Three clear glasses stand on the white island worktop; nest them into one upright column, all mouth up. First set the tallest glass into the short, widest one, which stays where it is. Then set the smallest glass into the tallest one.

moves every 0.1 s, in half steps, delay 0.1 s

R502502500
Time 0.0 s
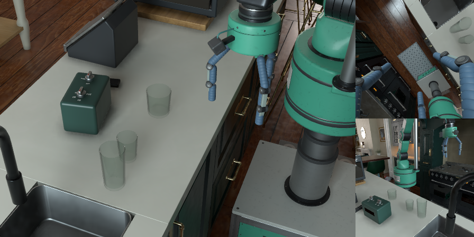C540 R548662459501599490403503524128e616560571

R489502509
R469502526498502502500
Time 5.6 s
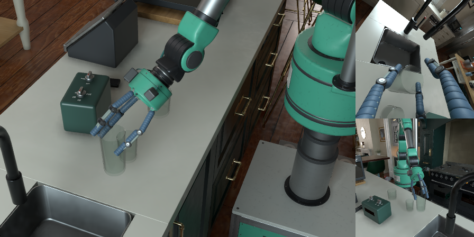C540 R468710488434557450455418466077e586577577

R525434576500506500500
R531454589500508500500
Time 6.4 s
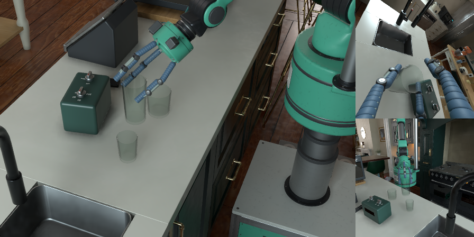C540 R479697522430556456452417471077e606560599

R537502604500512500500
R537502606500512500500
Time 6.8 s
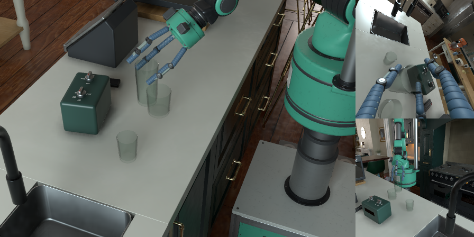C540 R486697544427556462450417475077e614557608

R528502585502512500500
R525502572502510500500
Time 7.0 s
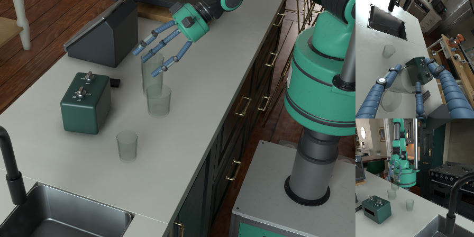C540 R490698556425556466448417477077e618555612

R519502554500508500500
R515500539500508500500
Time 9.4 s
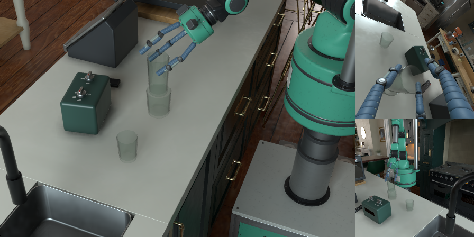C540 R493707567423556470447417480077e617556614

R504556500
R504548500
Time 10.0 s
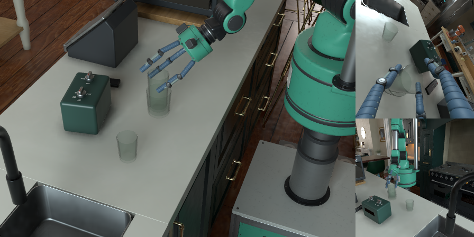C540 R493721567423556470447417480077e604564609

R504514500
R504508500
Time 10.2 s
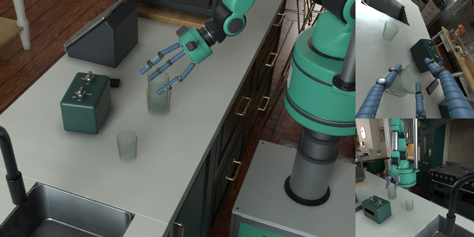C540 R493723567423556470447417480077e602565608

hold
hold
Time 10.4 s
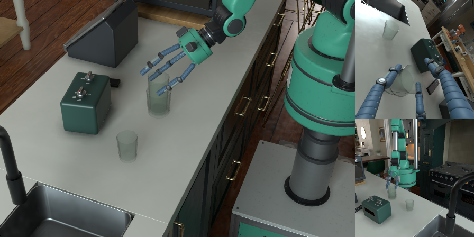C540 R493723567423556470447417480077e602566608

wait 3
R506504499
hold
hold
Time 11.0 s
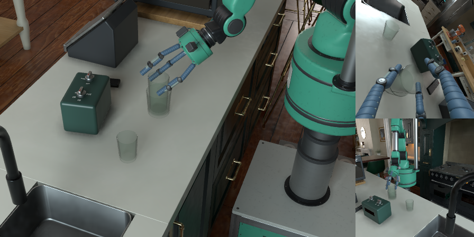C540 R493723567423556470447417480077e602565608

hold
hold
hold
R502500500500500500500
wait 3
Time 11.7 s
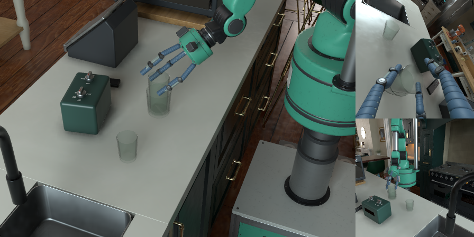C540 R494723567423556470447417480077e602565608

R502502500500500500521
R504502500
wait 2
R504502498
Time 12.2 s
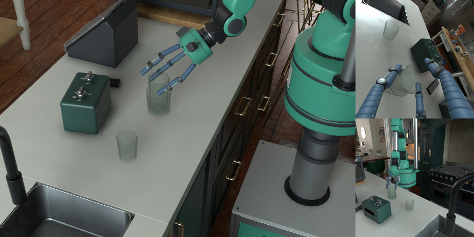C540 R494724567423556470447417480079e602565608

hold
hold
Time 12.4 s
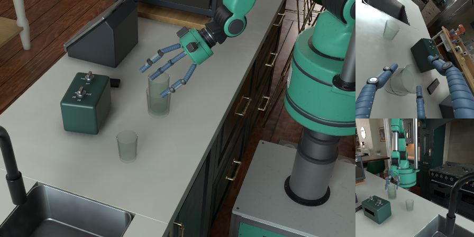C540 R494724567423556470447417480098e602566608

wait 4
R500500500
hold
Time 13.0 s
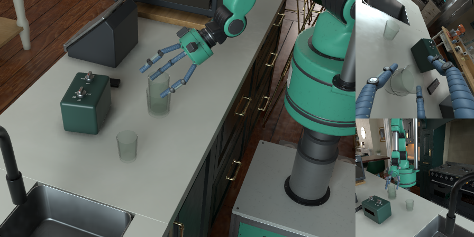C540 R494724567423556470447417480098e602566608

hold
hold
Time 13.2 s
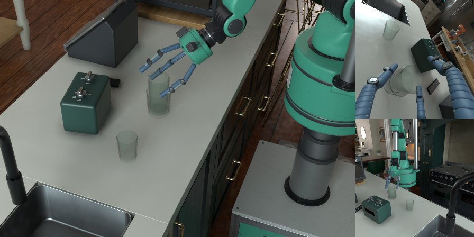C540 R494724567423556470447417480098e602566608

R508472499
R512442497502500500500
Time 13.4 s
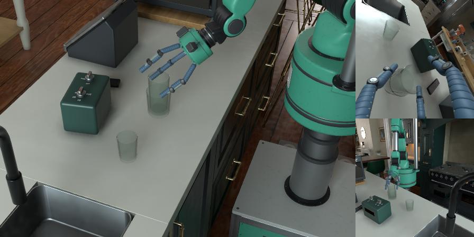C540 R494723567423556470447417480098e602566608

R510416481503496496500
R501414458505494487487
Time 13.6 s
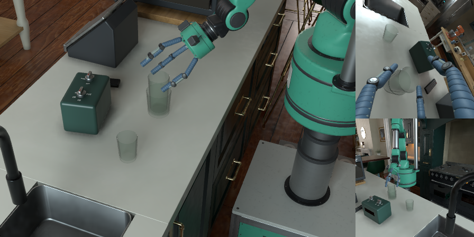C540 R495716567423557471447418480098e607562609

R488436437509492477500
R481462426514490468469
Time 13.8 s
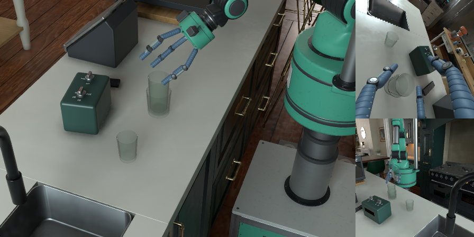C540 R494707562427561470443421477098e615558612

R474488420516488464500
R474500420516490464460
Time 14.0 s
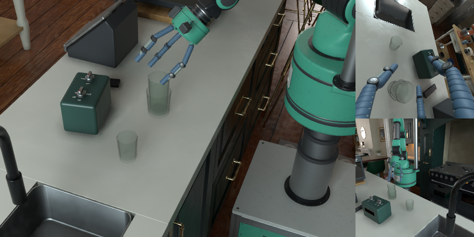C540 R493705556433568471438427472097e617555611

R479502422518492466466
R480502416518492466473
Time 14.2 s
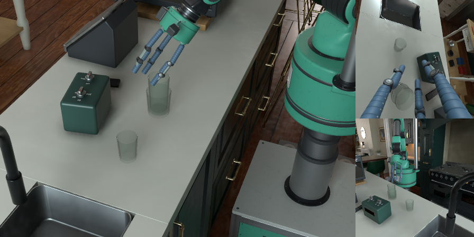C540 R489705549444578472430438466058e613555608

R480504416518490466500
R479506422518490464476
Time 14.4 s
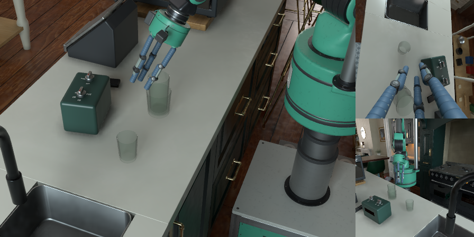C540 R486705538457588478423452459030e607557603

R477508424518492466500
R477514426520494465488
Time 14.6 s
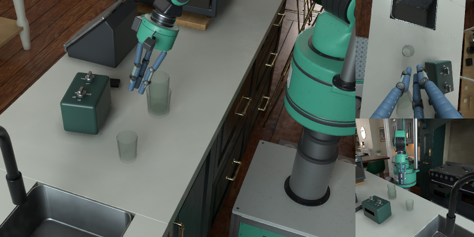C540 R484705531470594483419465453012e600560597

R478528434520494467500
R481544440518494468500
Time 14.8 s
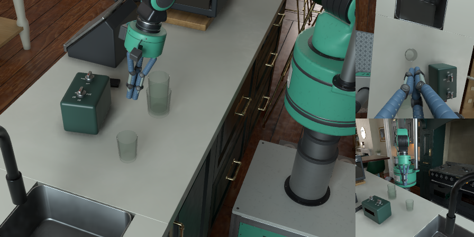C540 R481706523482598490416479449003e591565590

R487560455515494474500
R492566471510496481500
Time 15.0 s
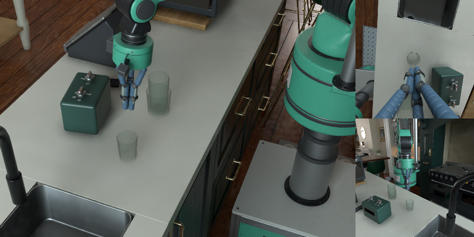C540 R479711517493600496416492447003e582573582

R498558484505498489500
R499544494502500496500
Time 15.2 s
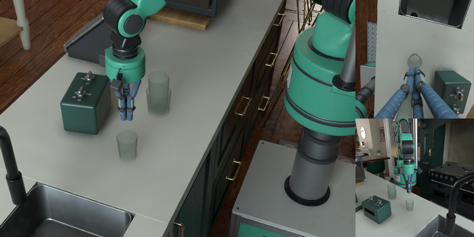C540 R478718515499600499416499445003e575580577

R502522500
R504508500
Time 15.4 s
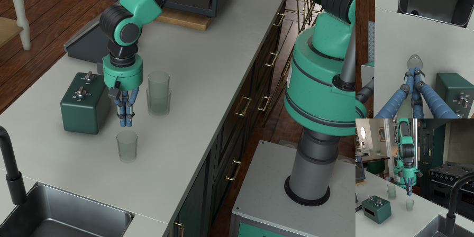C540 R478722514501600500416500445003e572584575

hold
hold
R502522500
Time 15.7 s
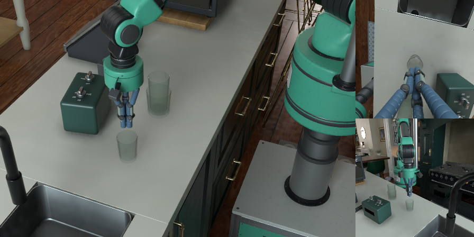C540 R478722514500600500416500445003e572584575

R502544498
R504562498
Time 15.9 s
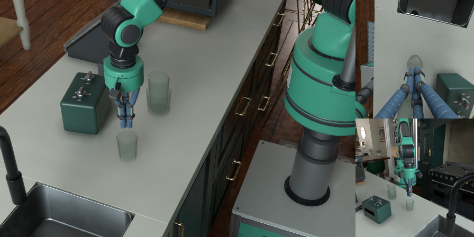C540 R478723514500600499416500445003e572584574

R504564498
R504558502
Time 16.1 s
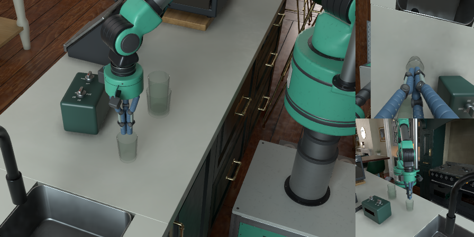C540 R478730514500600500416500445003e570587573

R502554502
R502544500
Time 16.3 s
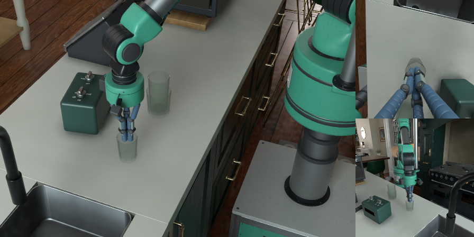C540 R478735514500600500416500445003e568590572

R502536500
R502526500
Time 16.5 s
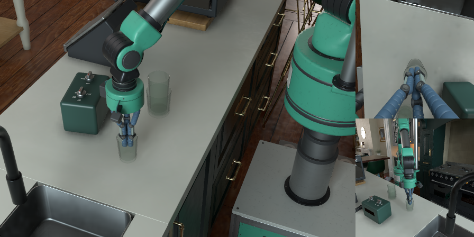C540 R478741514500600500416500446003e566592571

R502520500500500500520
hold
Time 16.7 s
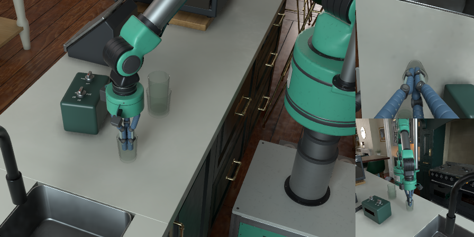C540 R478744514500600500416500446003e566593570

R504506500
hold
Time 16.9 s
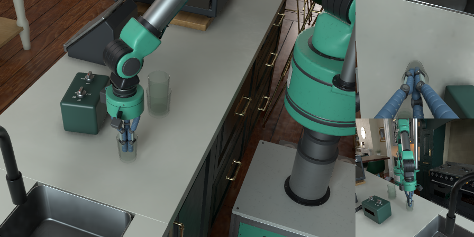C540 R478745514500600500416500446003e565594570

hold
hold
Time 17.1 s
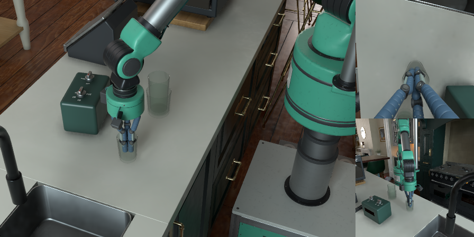C540 R478745514500600500416500445003e565594570

hold
R502500500
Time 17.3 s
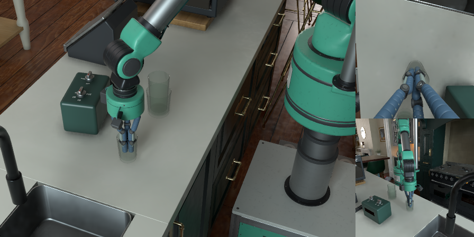C540 R478745514500600500416500445010e565594570

hold
hold
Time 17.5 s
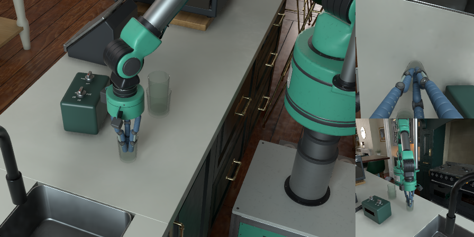C540 R478745514500600500416500445017e565594570

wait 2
R502480500500500502500
R502456502
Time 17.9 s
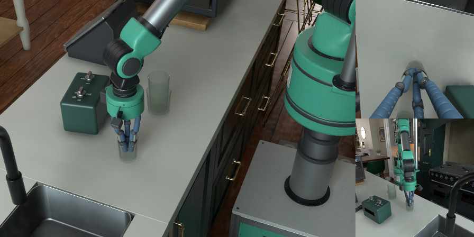C540 R478745514501600500416500445017e565594570

R503420506
R505402511
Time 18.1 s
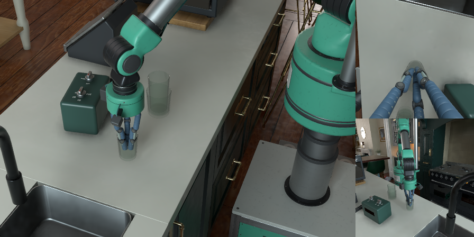C540 R478743514500600500416500445017e567592571

R509392523500502500500
R516392534500504500500
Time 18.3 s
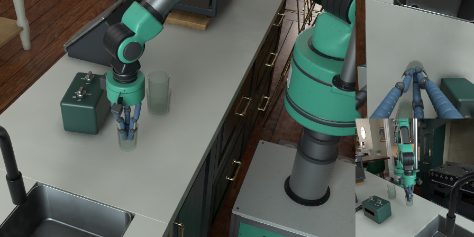C540 R479734515500600500416499445017e570587574

R522402552502506500500
R528416565502506500500
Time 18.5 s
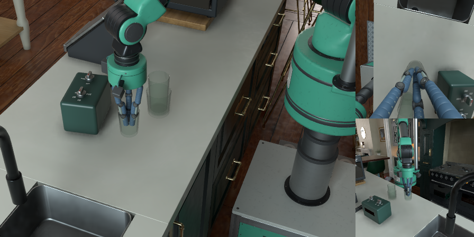C540 R480720519499600499415499447017e575581578

R532434583502508498500
R535448592500510498500
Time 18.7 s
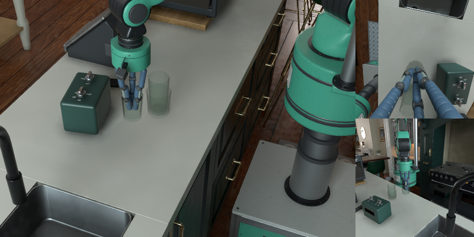C540 R482714523499600500415499448017e580574583

R538466600500510498500
R540478602502510500500
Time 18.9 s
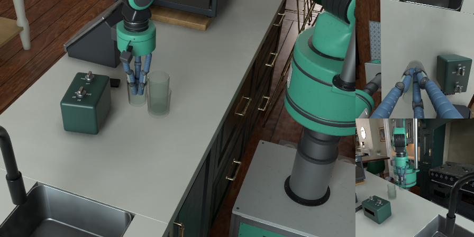C540 R486706534500600499413499451017e585569589

R541490604502512500500
R540498600502512500500
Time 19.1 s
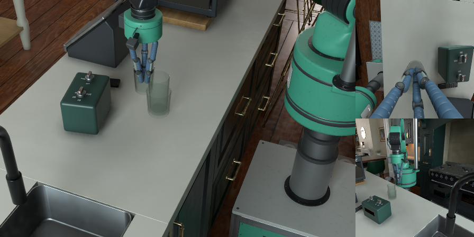C540 R489704542500600499411499454017e590564595

R537502590502512500500
R531500575502510500500
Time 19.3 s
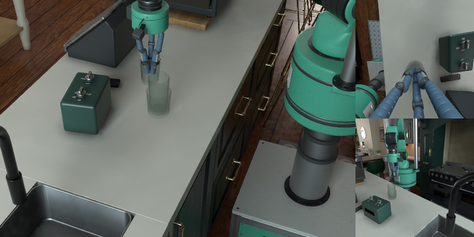C540 R494703555499600499409499458017e594561601

R523502554502508498500
R517500538
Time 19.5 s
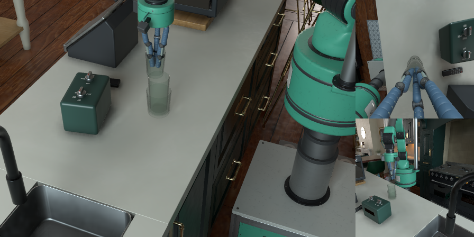C540 R497703563499600499408499462017e598559605

R508502519502502500500
hold
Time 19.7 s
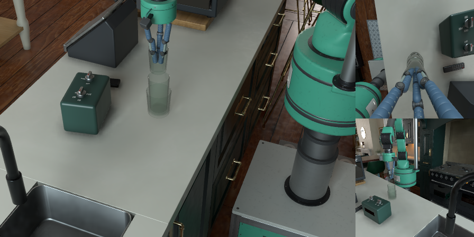C540 R498703568500600499407500464017e599558607

hold
hold
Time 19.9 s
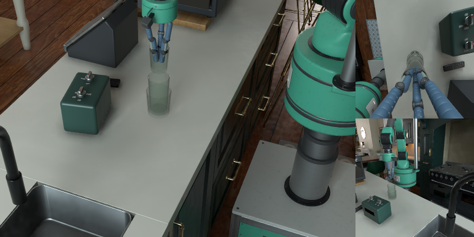C540 R499703568500600499407499464017e599558607

hold
R502516500
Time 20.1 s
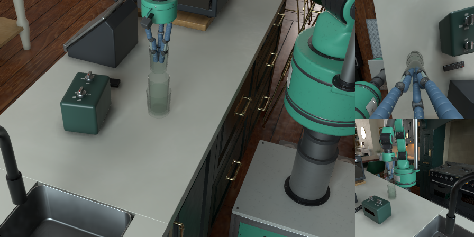C540 R498704568500600500407500464017e599558607

R500538500
R502554500
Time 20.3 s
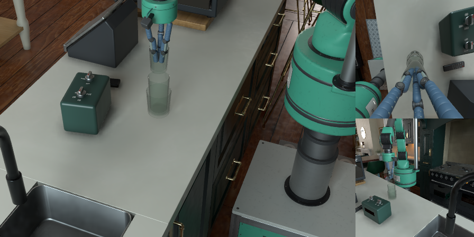C540 R498704568500600500407500464017e599558607

R502556500
R504558500
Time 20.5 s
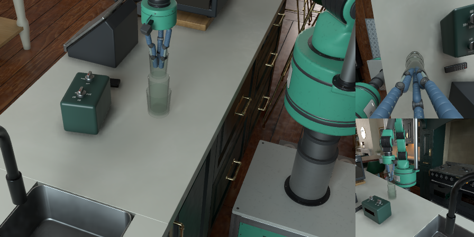C540 R498709568500600500407500464017e596560605

R502558500
R502552500
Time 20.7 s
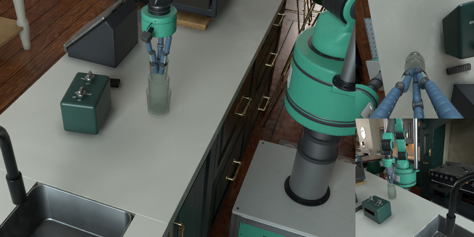C540 R498716568500600500407500464017e593562604

R502546500
R502540500
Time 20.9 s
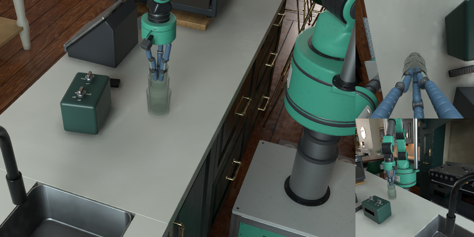C540 R498721568500600500407500464017e590564603

R502532500
R502522500
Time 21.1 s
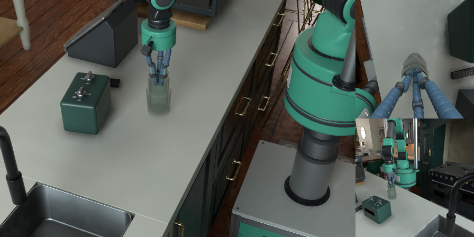C540 R498725568500600500407500464017e588566602

R502518500
R502512498
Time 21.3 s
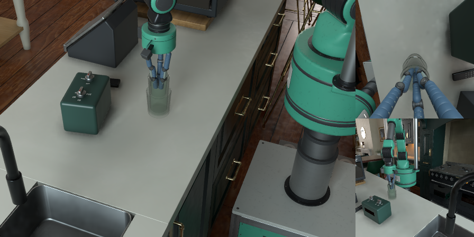C540 R498728568500600500407500464017e587567602

hold
hold
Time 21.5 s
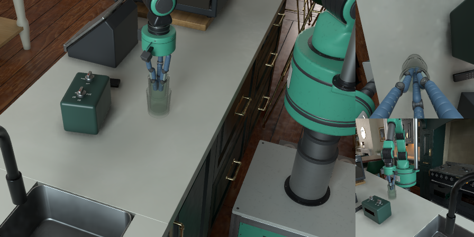C540 R498730568500600500407500464017e586567602

hold
hold
R502504500
